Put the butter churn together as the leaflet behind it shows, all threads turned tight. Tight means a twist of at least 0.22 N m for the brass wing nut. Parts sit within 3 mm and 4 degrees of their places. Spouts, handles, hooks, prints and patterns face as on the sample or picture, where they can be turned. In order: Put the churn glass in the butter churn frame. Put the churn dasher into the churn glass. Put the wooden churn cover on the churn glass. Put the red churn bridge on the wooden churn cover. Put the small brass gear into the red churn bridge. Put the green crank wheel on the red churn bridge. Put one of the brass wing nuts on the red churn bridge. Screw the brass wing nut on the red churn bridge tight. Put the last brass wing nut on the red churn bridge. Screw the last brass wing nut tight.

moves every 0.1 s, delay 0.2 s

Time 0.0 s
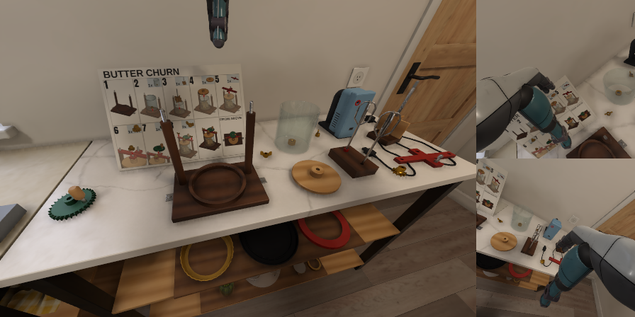C538 R620510307500600500494500600119t521486652i530630654m506630655e673533216 L488505364500600500507500400119t521514652i530370654m506370654e389491299 E496538

hold
R500499500 L500498500
R500495499e500498502 L500495500e502504505
R500490499e500494504 L500490499e504506508
R500485499e500489503 L500486499e505503507
R500483500500500500500e500486505 L500482499e506498506
R500478500e500483506 L500477499e507494506
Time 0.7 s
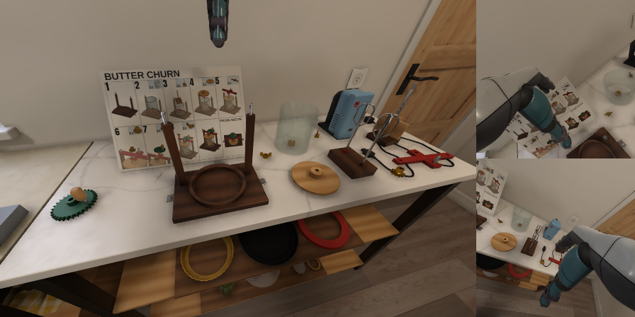C538 R620510307500600500494500600119t521486652i530630654m506630655e673534218 L488505365500600500507500400119t521514652i530370654m506370654e390495302 E496538

R500472499e500478505 L501473500e508490505
R500474499e500477503 L500475500e506488503
R500478500e500479501 L500478500e505488502
R500482500e500481500 L500481500e503488501
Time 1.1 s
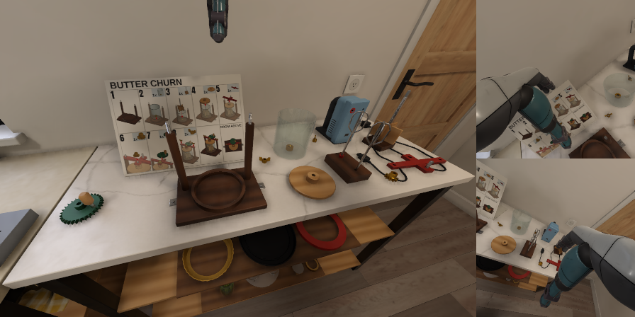C538 R620508309500600500494500600119t521486652i530630654m506630655e673533222 L488502366500600500507500400119t521514652i530370654m506370654e393499306 E496538

R500481500e500481500 L500481500501500500500e504487501
R500480500e500481500 L500481500e503487501
R500480500501500500500e500481499 L501480499e503486501
R500479500e500480499 L500479500e504485501
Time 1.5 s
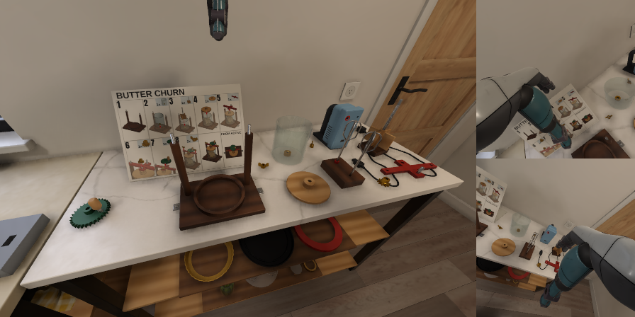C538 R620508311500600500493500600119t521486652i530630654m506630655e673533224 L488502368500600501507501400119t521514652i530370654m506370654e394502308 E496538

R500479500e500479499 L500478500e504484500
R500479500e500478499 L500479500e504484500
R500478500e500478500 L500478500e504483500
R500479499e500479499 L500479500e503484500
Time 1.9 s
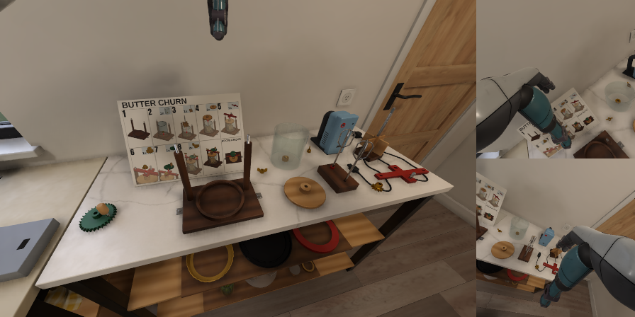C538 R620508313500600501493499600119t521486652i530630654m506630655e673534226 L488502370500600501507501400119t521514652i530370654m506370654e396504310 E496538

R500479499e500479498 L500480499e503484499
R500478500e500477498 L500478499e504483499
R500477500e500477498 L500477499e504482499
R500479499e500478498 L500478500e504482499
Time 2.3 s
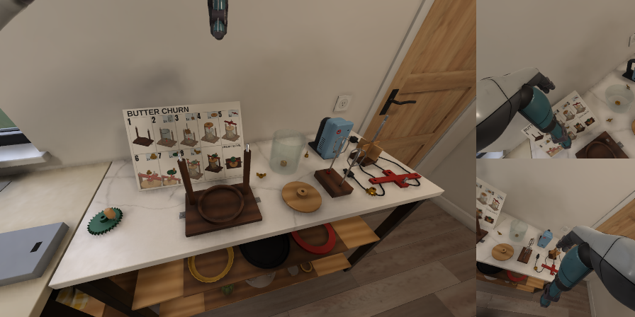C538 R620508315500600501493499600119t521486652i530630654m506630655e672533228 L487502372500600501507501400119t521514652i530370654m506370654e397506312 E496538

R500480499e500479497 L500480500e503483498
R500480499e500478496 L500479499e503483498
R500478499501500500500e500476496 L500477499e503481497
R500479499e500476495 L500478500501500500500e503481497
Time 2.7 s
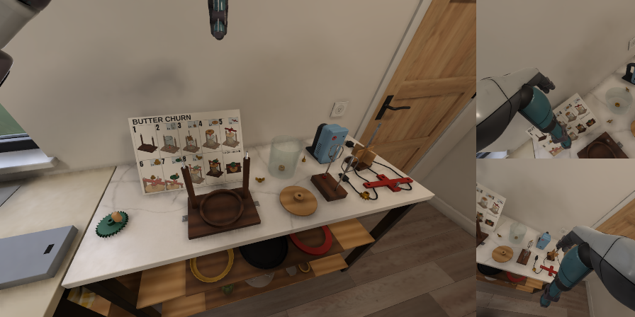C538 R620508318500600501493499600119t521486652i530630654m506630655e672533229 L487502375500600501507501400119t521514652i530370654m506370654e398508314 E496538

R500478499e500476495 L500479500e503482496
R500479500e500475494 L500479499e503482496
R500477500e500473494 L500477499e505480495
R500477500e500472492 L500477499e505480494
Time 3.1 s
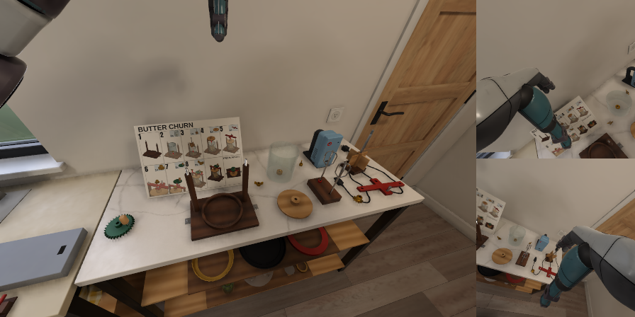C538 R620510322500600501493499600119t521486652i530630654m506630655e672534232 L487504379500600502507502400119t521514652i530370654m506370654e399511317 E496538

R500477499e500471491 L501478500e505480493
R500478500e500470490 L500479500e506481492
R500481501e500470488 L500482501e506483490
R500486502500500500500e500471486 L500488502e505486489
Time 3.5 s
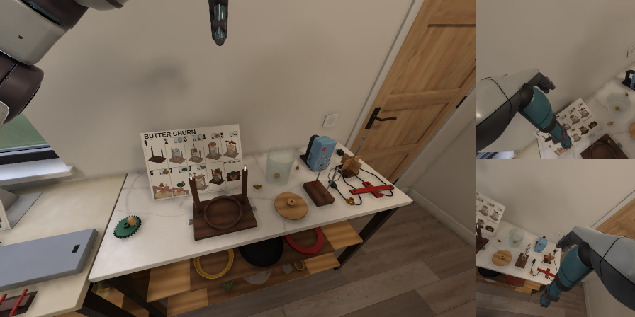C538 R619512328500600501493499600119t521486652i530630654m506630655e672534235 L487506385501600502507502400119t521514652i530370654m506370654e401515321 E496538

R500491502e500476488 L500494503499500500500e506493493
R500496503499500500500e500484493 L500500503e507502498
R500503504e500493498 L500506504499500500500e506510504
hold
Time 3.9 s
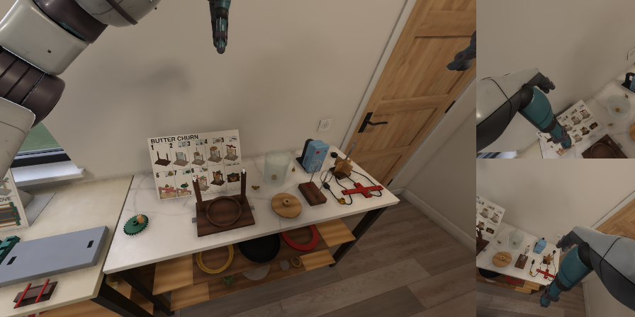C538 R618517337500600501493499600119t521486652i530630654m506630655e671534240 L486511395501600501507501400119t521514652i530370654m506370654e403522327 E496538

L500498501
R501498499
hold
hold
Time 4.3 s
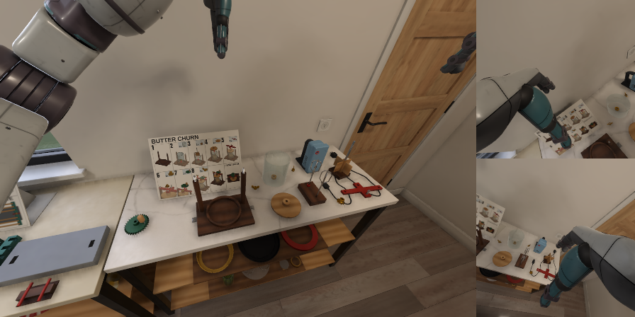C538 R618518338500600499493501600119t521486652i530630654m506630655e671534238 L486513396501600500507500400119t521514652i530370654m506370654e404524326 E496538

B500497501
B501493503
B502488505
B502484506
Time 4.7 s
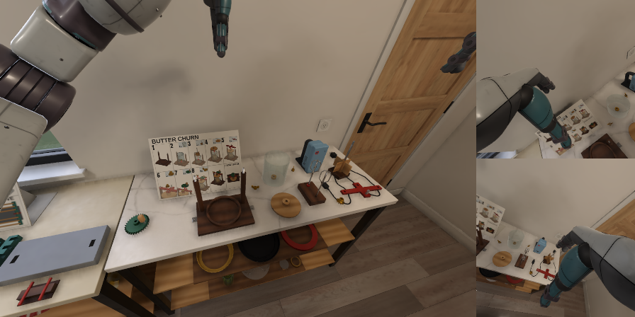C538 R619518338500600500493500600119t521486652i530630654m506630655e672534240 L486513396501600500507500400119t521514652i530370654m506370654e404524327 E496538

B503479507
R502499499500500500500 B503475509
B504471511
B504468512
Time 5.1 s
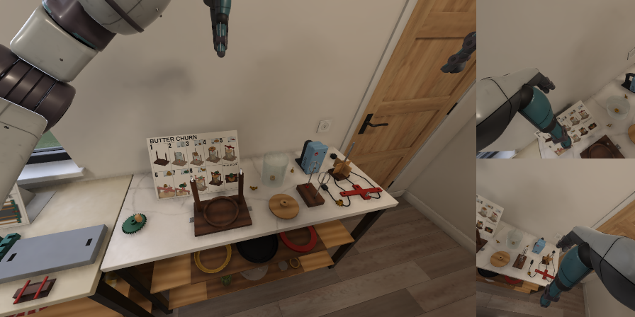C538 R619518338500600500493500600119t521486652i530630654m506630655e673534240 L486513396501600500507500400119t521514652i530370654m506370654e405524327 E496538

B505465513
B505463514
B506462515
B506461515
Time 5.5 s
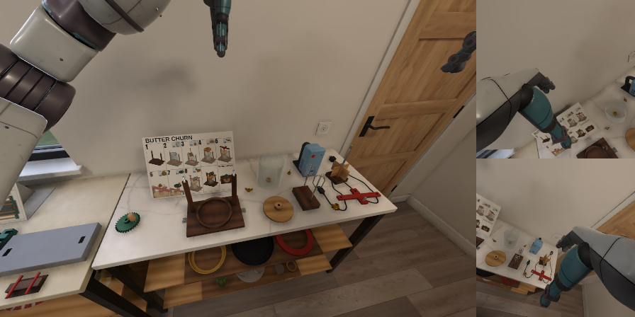C538 R618518338500600500493500600119t521486652i530630654m506630655e673534240 L486513396501600500507500400119t521514652i530370654m506370654e405524327 E496538

B506460515
B505459515
B505460515
B505462514
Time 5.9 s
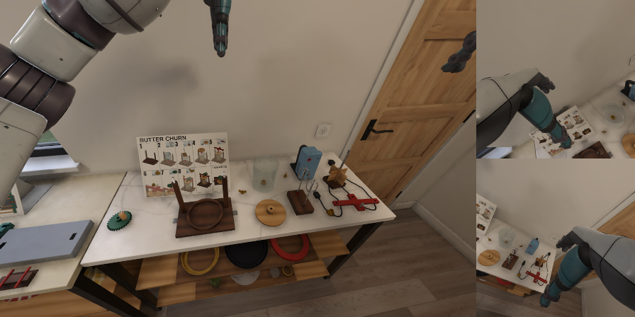C538 R618518338500600500493500600119t521486652i530630654m506630655e673534240 L486513395501600500507500400119t521514652i530370654m506370654e405524327 E496538

B505464514
B505465513
B505468512
B504472511
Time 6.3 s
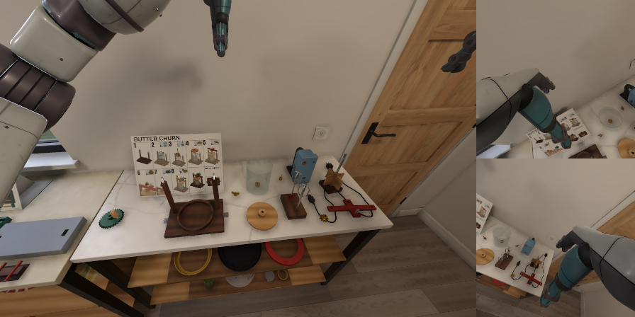C538 R618518338500600500493500600119t521486652i530630654m506630655e672534240 L486513395500600500507500400119t521514652i530370654m506370654e404524327 E496538

B503476509
B502479508
B502484506
B502488505
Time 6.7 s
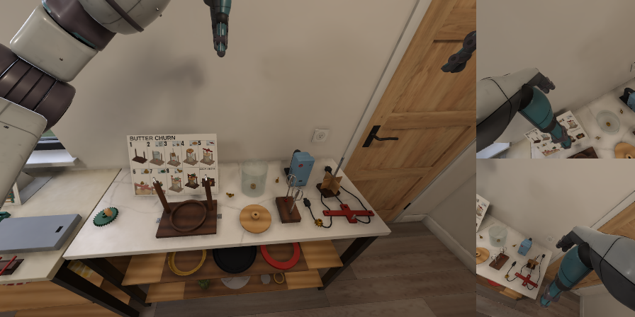C538 R618518338500600500493500600119t521486652i530630654m506630655e672534239 L486513395500600500507500400119t521514652i530370654m506370654e404524327 E496538

B501493502
hold
hold
hold
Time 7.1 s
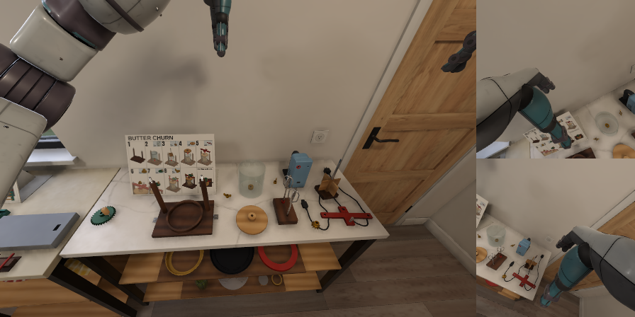C538 R618518338500600500493500600119t521486652i530630654m506630655e671534239 L486513395500600500507500400119t521514652i530370654m506370654e403524327 E496538

hold
hold
hold
hold
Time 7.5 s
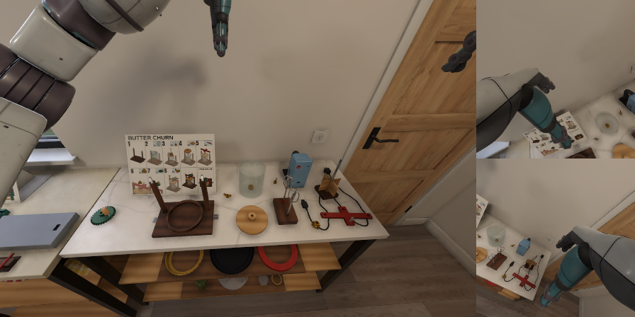C538 R618517338500600500493500600119t521486652i530630654m506630655e672534239 L486513395501600500507500400119t521514652i530370654m506370654e404524327 E496538

hold
hold
hold
R501503501
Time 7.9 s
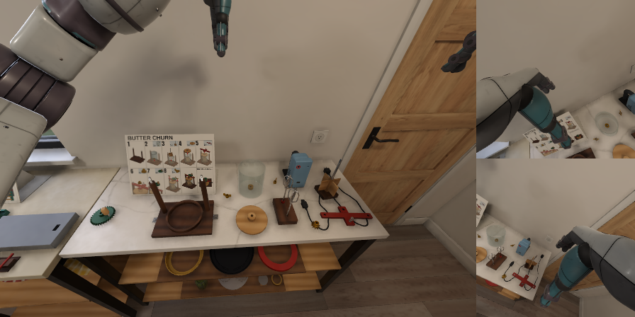C538 R618518338500600500493500600119t521486652i530630654m506630655e671534239 L486513395500600500507500400119t521514652i530370654m506370654e403524327 E496538

R504512506
R510527513500500501500
R515542518
R519554520
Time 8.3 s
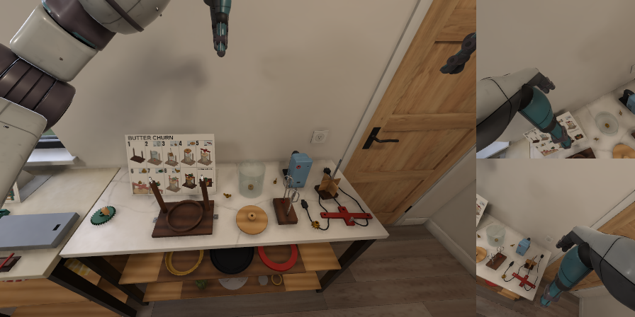C538 R619521340500600500493500600119t521486652i530630654m506630655e672537239 L486513395501600500507500400119t521514652i530370654m506370654e404524327 E496538

R521563519e502541488
R522568516e500542484
R521568511e499541480
R519561507e498536480
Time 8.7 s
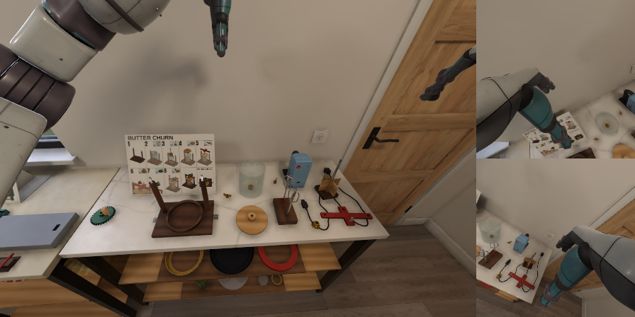C538 R627543347499600499493501600119t521486652i530630654m506630655e672552235 L486513395501600500507500400119t521514652i530370654m506370654e403524327 E496538

R515550503501500499500
R511534501
R505517501
hold
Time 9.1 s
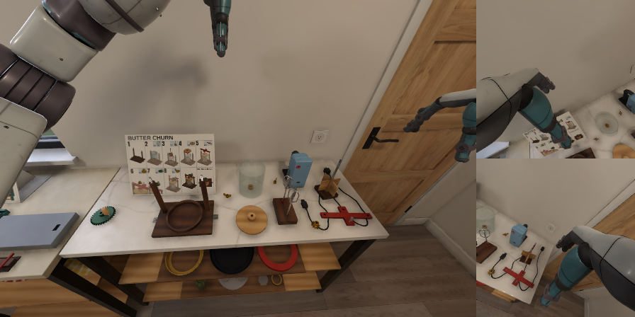C538 R634567350500600500493500600119t521486652i530630654m506630655e671564228 L486513395501600500507500400119t521514652i530370654m506370654e403524327 E496538

hold
hold
R500500500
Lt500501500i500498500
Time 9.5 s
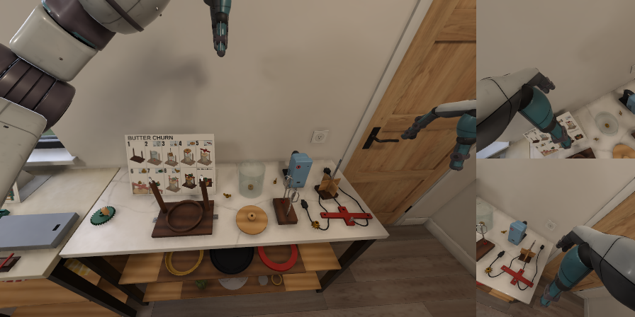C538 R635569350500600500493500600119t521486652i530630654m506630655e671565228 L486513395501600500507500400119t521514652i530370654m506370654e404524327 E496538

Lt500508497i500490496m500495498
Lt500518491i500482490m500489493
Lt500525483i500477483m500479485
Lt502523482i500480483m500479483
Lt499513488i500487486
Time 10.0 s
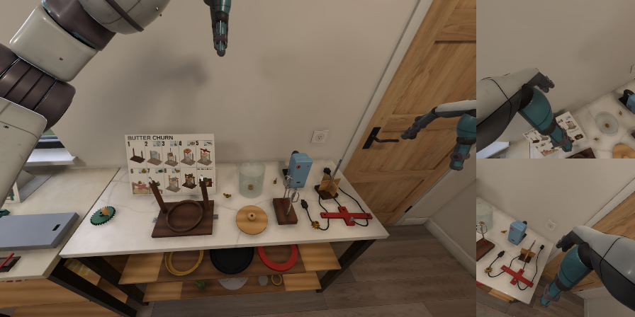C538 R635569350500600500493500600119t521486652i530630654m506630655e671565228 L486513395501600500507500400119t522526647i530358648m506362650e404524327 E496538

Lt499506493i500493491m500490491
Lt499502497m500494495
hold
L500501500t500493506i500503503m500503503
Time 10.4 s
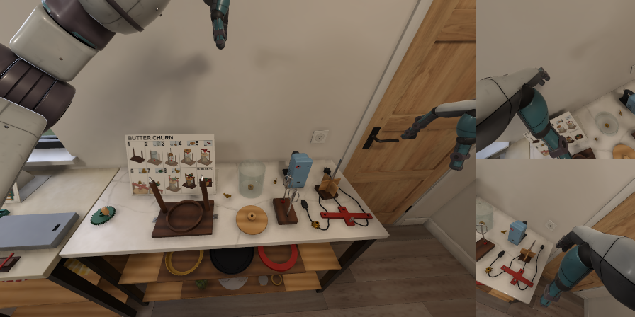C538 R635569350500600500493500600119t521486652i530630654m506630655e671565228 L486513395501600500507500400119t521544631i530341632m506342633e404524327 E496538

L501505500t500489510i500507507m500507507e497499499
L503511501500501500500t500489509i500510509m500510509e494498497
L505519501t500495505i500505505m500505505e490497495
L508526501500502500500i500505504m500505504e488497494
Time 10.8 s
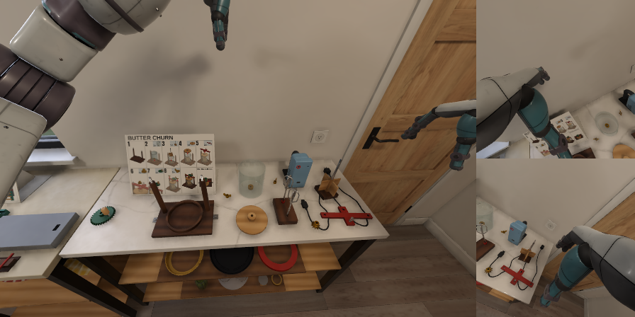C538 R635569350500600500493500600119t521486652i530630654m506630655e671565228 L486514395500600500507500400119t521536638i530345635m506345637e402523326 E496538

L510537502500503500500e488505496
L512545503500504500500t500500499i500501500m500501500e492517500
R500500500 L515552503500504499500t500498500i500503502m500502501e496527503
L516556504500504499500t500501499i500501501m500500501e498532503
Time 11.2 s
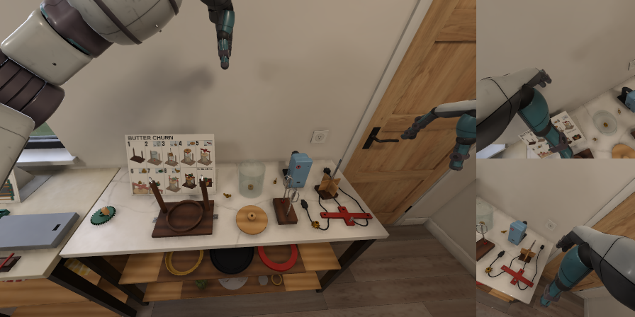C538 R635569350500600500493500600119t521486652i530630654m506630655e671565228 L490526396500600500504500400119t521533641i530352641m506351642e398525325 E496538

L516557504500504500500t500501500i500499500m500500501e499532503
L516557503500504500500t500495503i500503501m500503501e500532502
L516559502500504500500t500501499i500499500m500501500e501533502
L516557503500505499500t500501499m500499499e501532501
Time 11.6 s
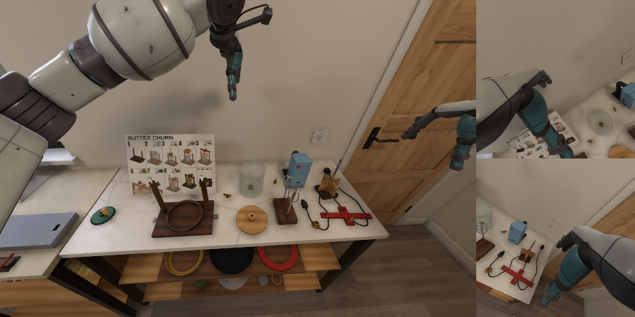C538 R635569350500600500493500600119t521486652i530630654m506630655e671566228 L496548398500600500498500400119t521533641i530352641m506351643e398538326 E496538

L516557503500505500500t500502499i500498500m500498500e504537502
L516558503500504500500m500499500e507541501
L516558503500504500500i500501500e507538500
L517557503500504499500e506532499
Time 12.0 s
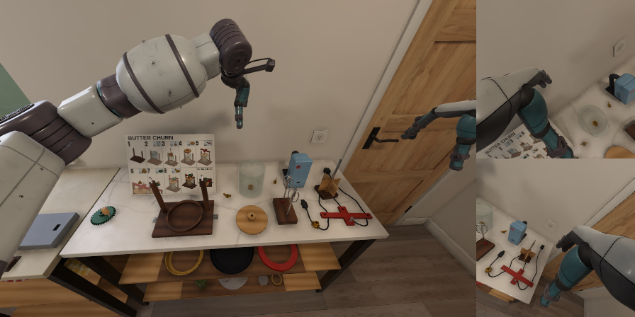C538 R635569350500600500493500600119t521486652i530630654m506630655e671566228 L503572399500600500491500400119t521532641i530351642m506351643e400553327 E496538

L516559503500504500500e506531498
L515557503500504500500e507530498
L513550503500504500500e506526497
L512546502500503499500e506524497
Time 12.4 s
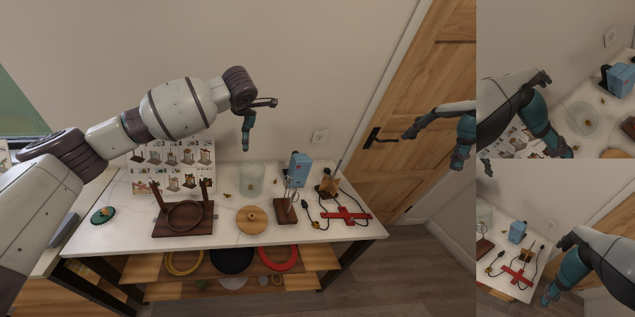C538 R635569350500600500493500600119t521486652i530630654m506630655e671566228 L509596400500600500486500401119t521532641i530353642m506351643e403565327 E496538

L510537502501502499500e505519497
L507528501501502500500
L504519500
L502511500
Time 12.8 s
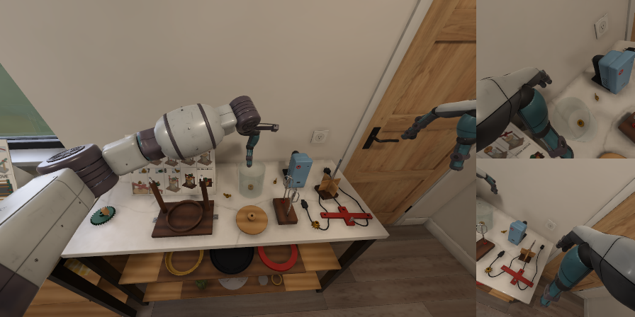C538 R635569350500600500493500600119t521486652i530630654m506630655e671566228 L514613401500600500482500402119t521532641i530353641m506351643e406573326 E496538

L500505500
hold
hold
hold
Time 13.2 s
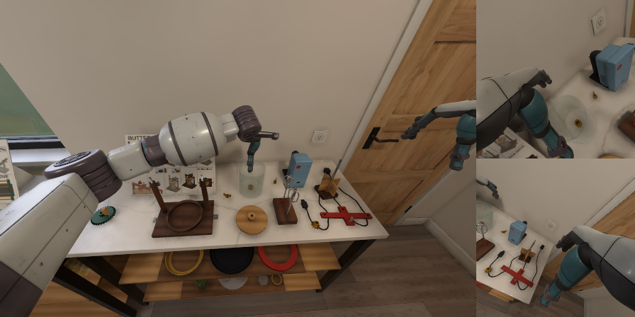C538 R635569350500600500493500600119t521486652i530630654m506630655e671566228 L515617401500600500481500402119t521532641i530353641m506351643e406575326 E496538

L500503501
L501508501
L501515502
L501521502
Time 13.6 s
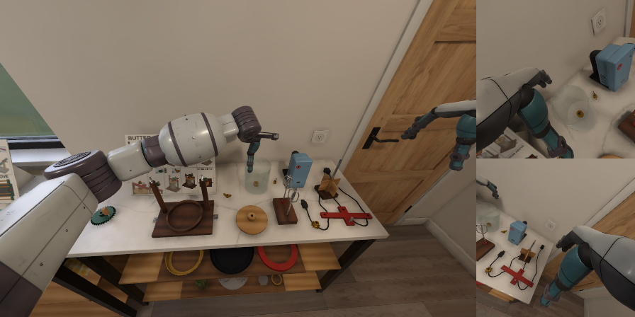C538 R635569350500600500493500600119t521486652i530630654m506630655e671566228 L514618402500600500481500402119t521532641i530353641m506351643e406576325 E496538

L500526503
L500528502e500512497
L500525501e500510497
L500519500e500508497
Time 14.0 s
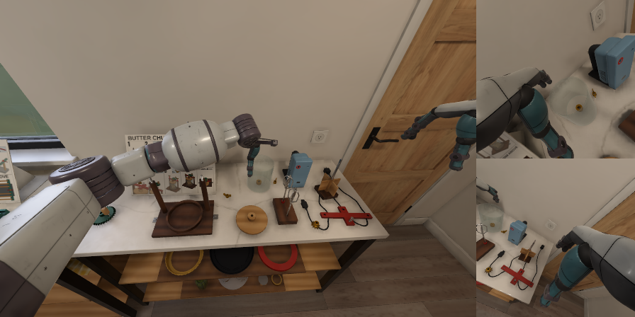C538 R635570350500600500493500600119t521486652i530630654m506630655e671566228 L515627402500600500481500402119t521532641i530353641m506351643e407581324 E496538

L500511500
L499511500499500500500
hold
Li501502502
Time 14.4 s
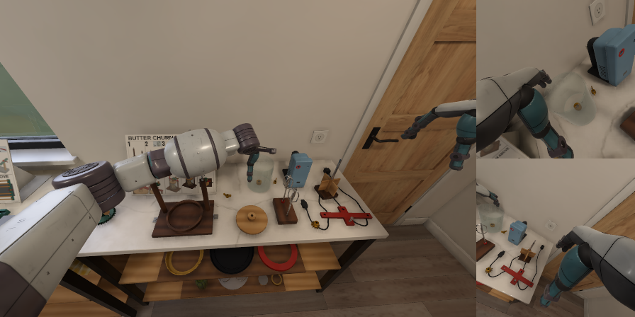C538 R635569350500600500493500600119t521486652i530630654m506630655e671566229 L515633403500600502481502402119t521532641i529351640m506351643e406583324 E496538

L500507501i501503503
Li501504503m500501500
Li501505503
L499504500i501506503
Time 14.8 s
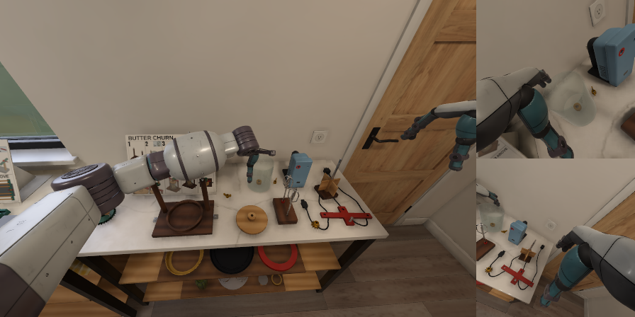C538 R635570350500600500493500600119t521486652i530630654m506630655e671566228 L515633403501600504481504402119t521533641i529349640m506350642e406583323 E496538

L499499501
L499491502i501506503
L500480502i501505503
L500471500
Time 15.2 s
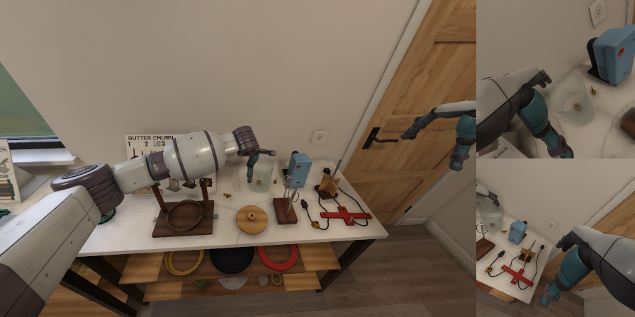C538 R635569350500600500493500600119t521486652i530630654m506630655e671566228 L515632403501600503481503402119t521533641i530352641m506352642e406583324 E496538

L500467499i500498499e500481506
L500472499i499497498e500483505
L500481500i499497498e500488504
L500489500
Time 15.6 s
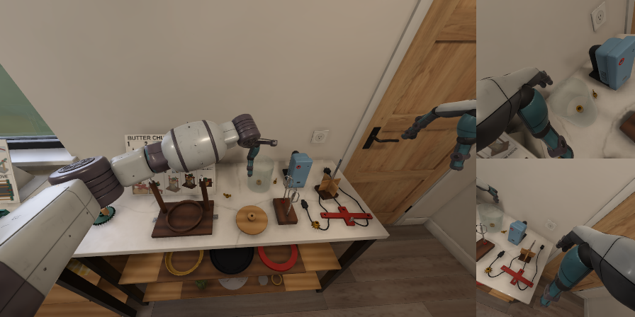C538 R635569350500600500493500600119t521486652i530630654m506630655e671566228 L515621402500600501481501402119t521532641i531355643m506352642e406576325 E496538

hold
hold
hold
L500500500
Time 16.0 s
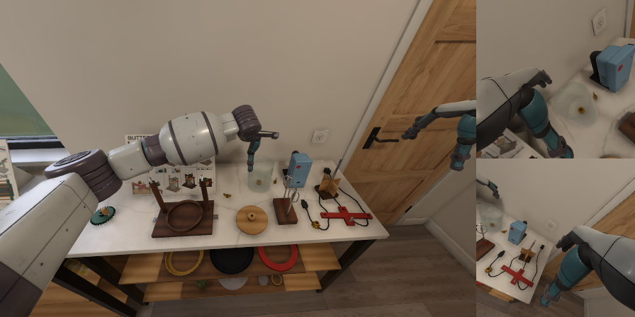C538 R635569350500600500493500600119t521486652i530630654m506630655e671566228 L515617402500600500481500402119t521532641i530353642m506352642e406574326 E496538

L502500502
L506499505
L511499509
L517499512
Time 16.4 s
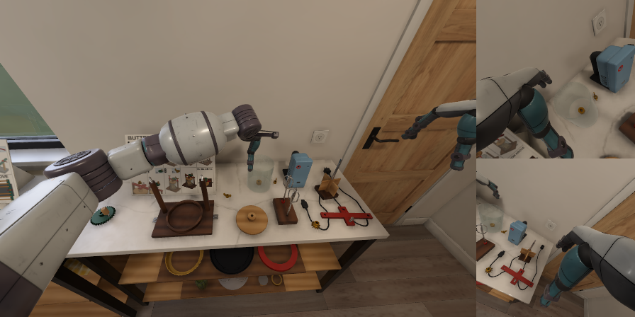C538 R635569350500600500493500600119t521486652i530630654m506630655e671566228 L515616403500600500481500402119t521532641i530353642m506352642e407574326 E496538

L520500515
L521500515
L517501513
L511502508
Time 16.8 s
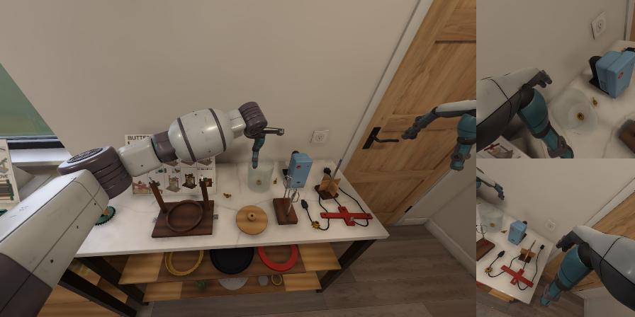C538 R635569350500600500493500600119t521486652i530630654m506630655e671565228 L522616408500600500481500402119t521532641i530353642m506352642e416574329 E496538

L505502504
hold
hold
hold
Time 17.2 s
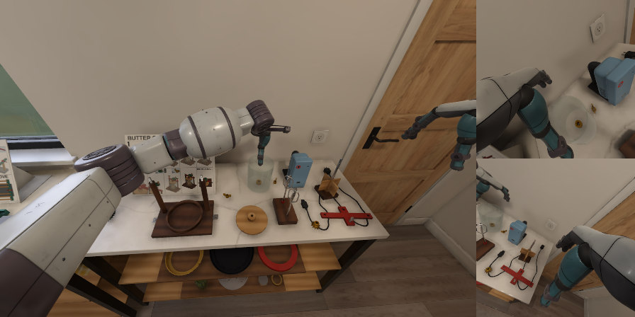C538 R635569350500600500493500600119t521486652i530630654m506630655e671565228 L526617411500600500481500402119t521532641i530353642m506352642e420574330 E496538

hold
L500504500
L500509500e500501499
L500516500e500505498
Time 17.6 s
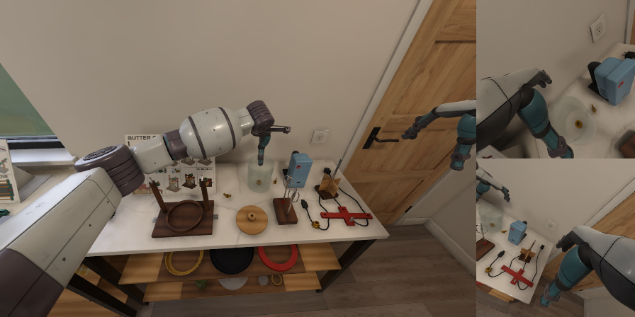C538 R635569350500600500493500600119t521486652i530630654m506630655e671566228 L526617411500600500481500402119t521532641i530353642m506352642e420574330 E496538

L500521500e500508497
L500528499e500514497
L500529500e500515496
L500526500e501513496
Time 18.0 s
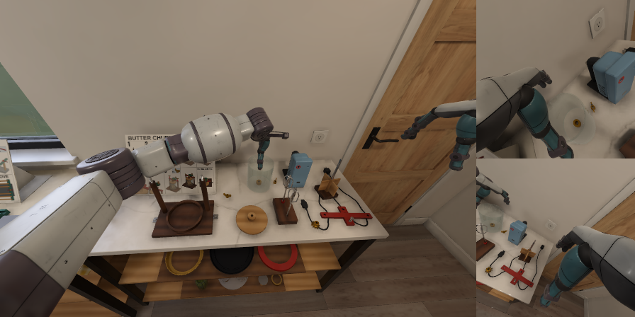C538 R635569350500600500493500600119t521486652i530630654m506630655e671566228 L526625411500600500481500402119t521532641i530353642m506352642e420577329 E496538

L500519500e501509497
L500512500
L500508500
hold
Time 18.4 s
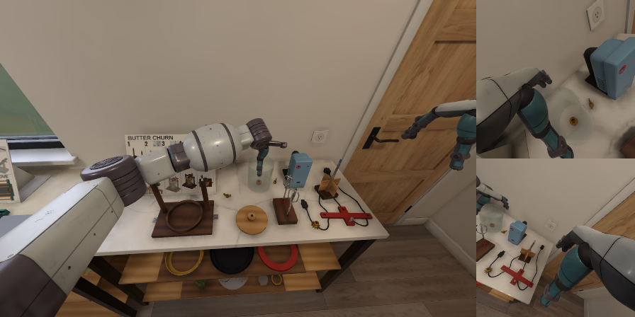C538 R635569350500600500493500600119t521486652i530630654m506630655e671566228 L526634411500600500481500402119t521532641i530353642m506352642e420582328 E496538

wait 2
Lt500498500i500501501m500501501
Lt500494503i500505504m500505504
Lt500491505i500508506m500508506
Lt500490506i500510507m500510507
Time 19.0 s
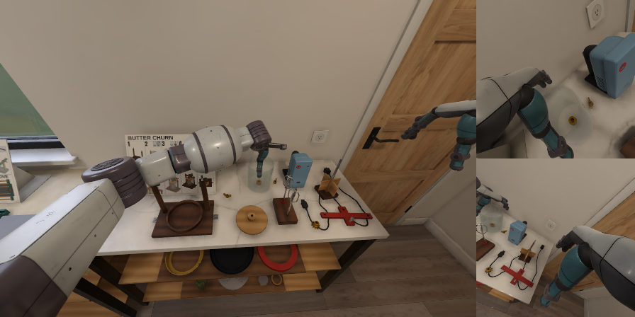C538 R635569350500600500493500600119t521486652i530630654m506630655e671566228 L526634411500600500481500402119t521531642i530353642m506352643e420582328 E496538

Lt500492505i500511507m500511507
Lt500503498i500511506m500511506
Lt501507495i500511505m500511504
L500501501i500511503m500511502
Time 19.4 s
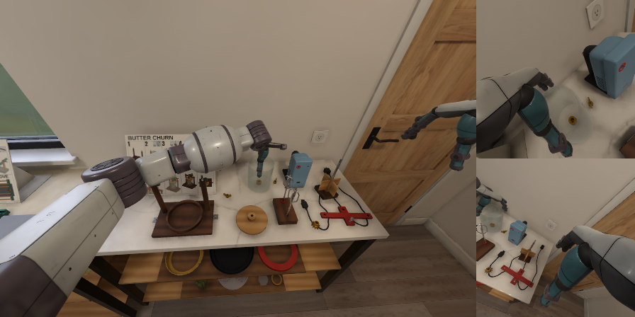C538 R635569350500600500493500600119t521486652i530630654m506630655e671566228 L526634411500600500481500402119t521524647i530365651m506365652e420582328 E496538

Li500499499m500511500
Li500497499m500511500
Lt499500500i500503501m500499500
Lt500494503i500510503m500500501
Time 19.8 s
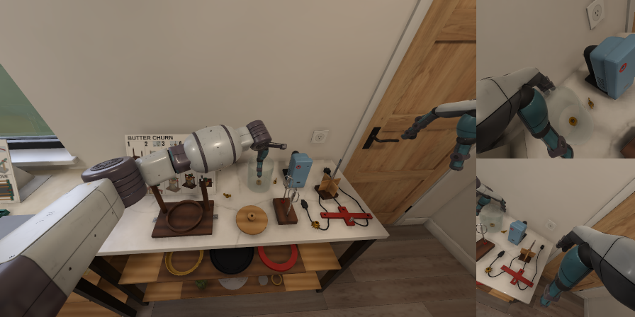C538 R635569350500600500493500600119t521486652i530630654m506630655e671566228 L526634411500600500481500402119t522531642i530372653m506378654e420582328 E496538

Lt500487506i500515504m500503501
Lt501480507i500518503m500508500
Lt500481507i499518503
Lt500484505i499519503m500508500
